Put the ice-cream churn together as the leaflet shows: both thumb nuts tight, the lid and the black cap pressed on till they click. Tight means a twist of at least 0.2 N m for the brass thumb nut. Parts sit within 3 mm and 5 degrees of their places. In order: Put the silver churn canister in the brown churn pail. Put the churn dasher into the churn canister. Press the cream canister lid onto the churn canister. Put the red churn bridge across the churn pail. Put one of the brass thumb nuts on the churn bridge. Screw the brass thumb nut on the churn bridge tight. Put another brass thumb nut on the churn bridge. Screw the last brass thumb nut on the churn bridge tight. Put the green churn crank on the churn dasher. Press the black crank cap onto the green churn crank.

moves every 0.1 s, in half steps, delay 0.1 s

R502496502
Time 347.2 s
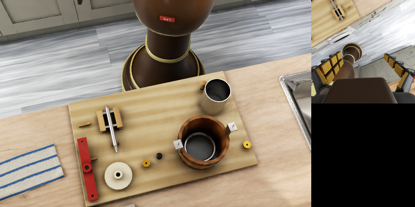C566 R434717435500600501402500519132e505600496

B503497500
B511491500
R500498500 B520482500
B527476500
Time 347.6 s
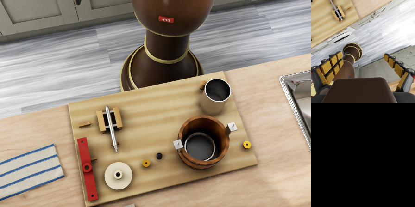C566 R433717433500600500402500519132e503600494

B530473500
B530474500
B525478500
B516486500
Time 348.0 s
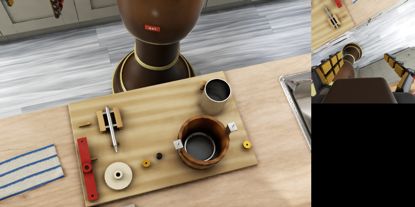C566 R416718420501600501402501519132e488600483

hold
hold
hold
hold
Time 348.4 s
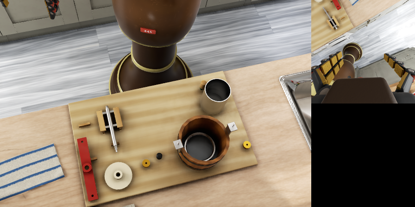C566 R417717421500600500402500519132e487599483

hold
hold
hold
hold
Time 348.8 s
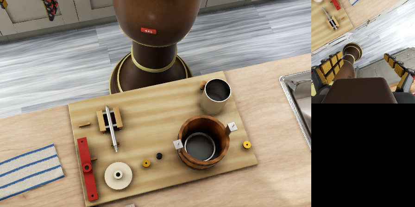C566 R415718420501600501402501519132e486600481

hold
hold
R512500499
R523504495500502500500
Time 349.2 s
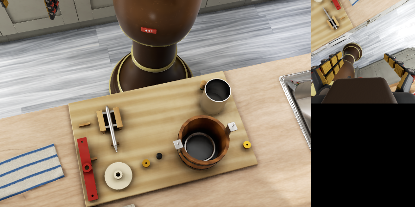C566 R417717420500600501402500519132e486600482

R545510490500504500500
R565516487500506500497
R586522482500508500500
R600524479500510500496
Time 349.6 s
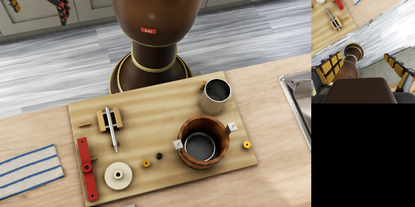C566 R426721418500600501403500522132e490599482

R606528478498512500500
R606528478498510498496
R606528478499510496500
R603528476499510496500
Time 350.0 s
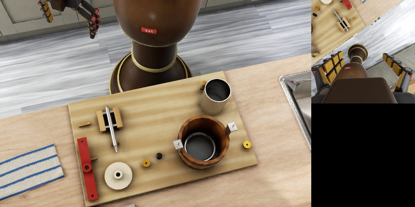C566 R448727413499600501405499530127e497598484

R603528475498510498500
R604530478500510498497
R604528478500510498500
R603528476497510497500
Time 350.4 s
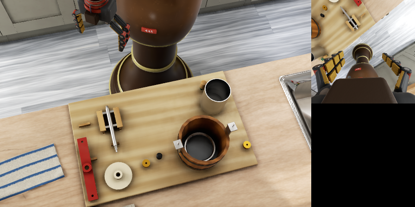C566 R470734408499600502407498538123e502599483

R605528476497510497500
R604530478499510496497
R603530476499510496500
R603528476497512497500
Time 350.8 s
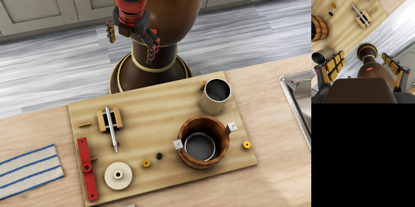C566 R492740403499600501411498545120e506600479

R603528476497512497500
R601528477499510496497
R601530477499510496500
R601530477499510496500
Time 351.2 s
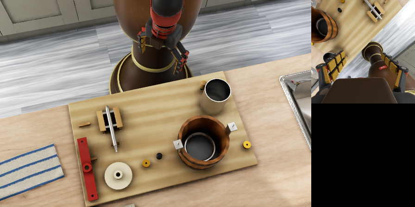C566 R514747397499600501415498552117e512602472

R601528477500510498500
R603528476500510498497
R603530476499510496500
R601530477497510497500
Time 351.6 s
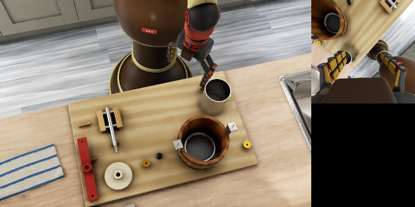C566 R536754392498600502419498558114e520606462

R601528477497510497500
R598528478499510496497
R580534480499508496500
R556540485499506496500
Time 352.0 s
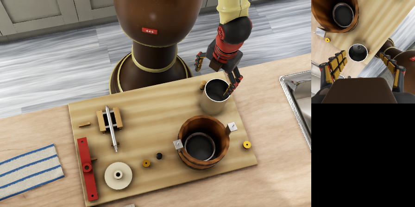C566 R557761387499600501424498564111e531612454

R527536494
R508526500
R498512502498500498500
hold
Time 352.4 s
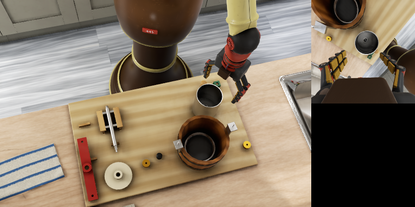C566 R563768386500600501425499566112e536617448

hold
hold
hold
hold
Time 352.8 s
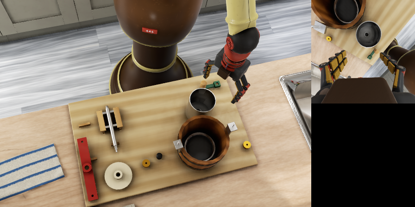C566 R563768386500600501425499566112e536618448

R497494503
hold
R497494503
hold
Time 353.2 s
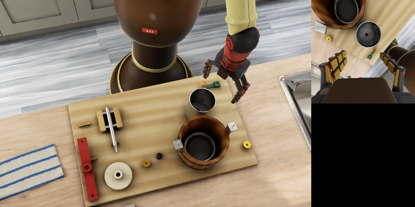C566 R563768386500600501425499566111e536617448

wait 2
R492496500500496500500
R482496494500492500500
R466494485500484500500
R452494478500478500500
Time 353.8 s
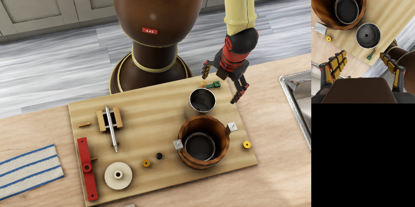C566 R561768385500600501423499564112e535617447

R447494473500474500500
R449496475500474500500
R461496482500480502500
R475496491498488502500
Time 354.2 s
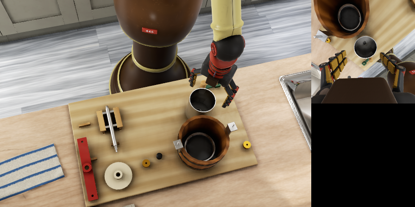C566 R551767379500600501413500549112e530618445

R489496498
hold
hold
hold
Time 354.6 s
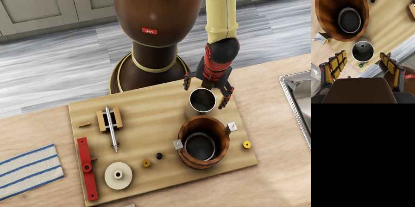C566 R548767378499600501410499544112e529618444

R498506500
R498516502
R498532502
R498542502
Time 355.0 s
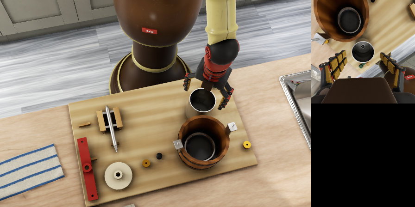C566 R548769378499600501410499544111e530619443

R499540504
R498530502500500498468
R498514502
R497504505
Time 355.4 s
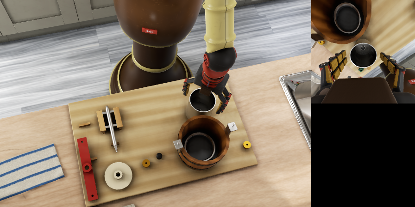C566 R548778378499600501410499544112e531624438

R497498505
hold
hold
hold
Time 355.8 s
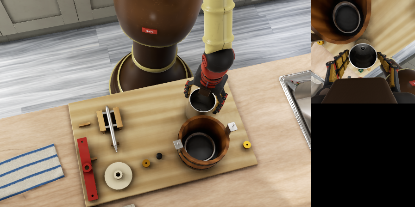C566 R548779378500600501410500544090e531624438

hold
hold
R498488502
R498476502
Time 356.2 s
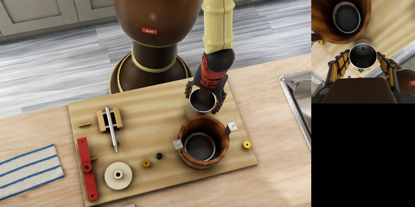C566 R548779378500600501410499544089e531624438

R500454502
R498436502
R498412502
R498400502
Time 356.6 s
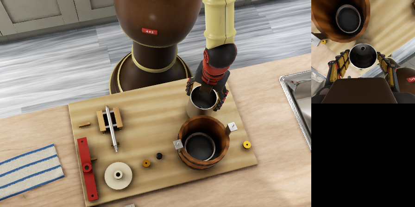C566 R548771378500600501410499544088e530620442

R500392500500506500500
R499396496500516502500
R498414474500534502500
R496438446500548500500
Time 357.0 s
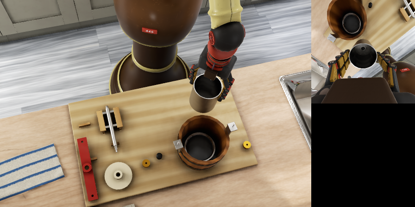C566 R548751378499600500413499549088e527611453

R494464417502554500500
R492480403500556500500
R491488399498554500500
R493486407496552501500
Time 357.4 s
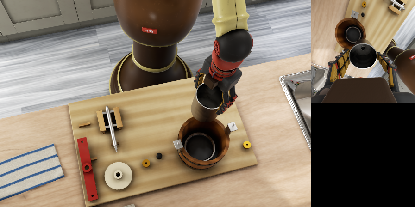C566 R548742362499600502437498578088e527614445

R493490426496544499500
R494498446496534499500
R495508470498518500500
R498512490498506500500
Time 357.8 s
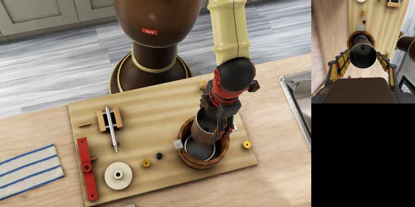C566 R547742344500600501466499594088e527621435

R500508500
hold
hold
hold
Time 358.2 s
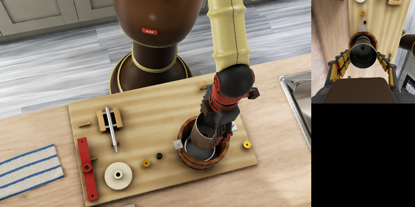C566 R547744343499600501468499595088e527622433

R498504502
R498516502
R501536504
R501554504
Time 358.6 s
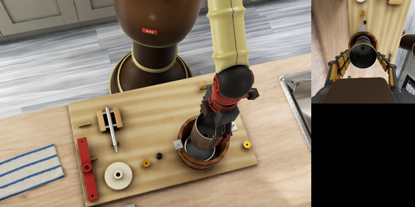C566 R547746343499600501468499595088e527623432

R499572506
R497582505
R497576505
R497562503
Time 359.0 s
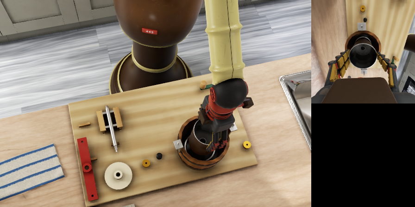C566 R547762343499600501468499595088e529630427

R498540502
R497530507
R499518504
R499514504
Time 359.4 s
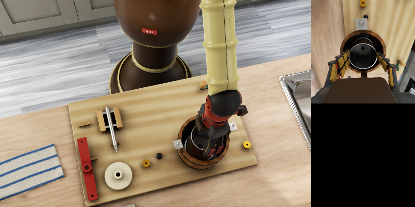C566 R547773343499600501468499595088e530635423

hold
hold
hold
hold
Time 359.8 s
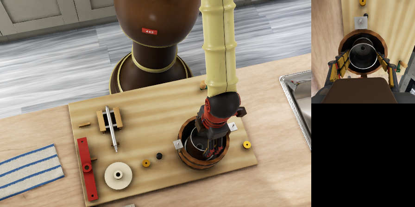C566 R547775343499600501468499595088e530637422

hold
hold
hold
R497494505
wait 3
R498496502500500500514
hold
hold
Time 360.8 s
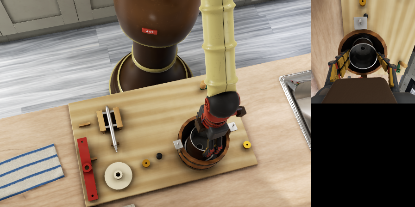C566 R547775343499600501468499595088e530637422

hold
hold
hold
hold
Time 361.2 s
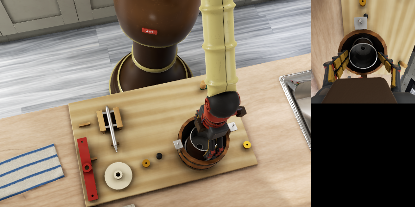C566 R547775343499600501468499595103e530636422

hold
R498492502
R499482504
R497466503
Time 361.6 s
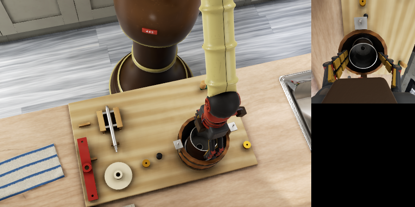C566 R547775343499600501468499595103e530636422

R493446504
R476432503502490500493
R454424504502474500500
R430428506503460497485
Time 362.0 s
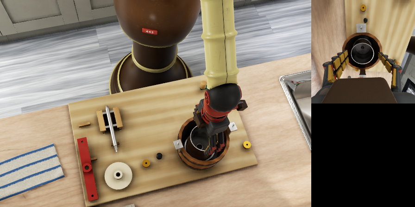C566 R544764344499600501463499593103e528631426

R415434507505454497500
R408448509506452499481
R403458508504452499500
R399470509504452499489
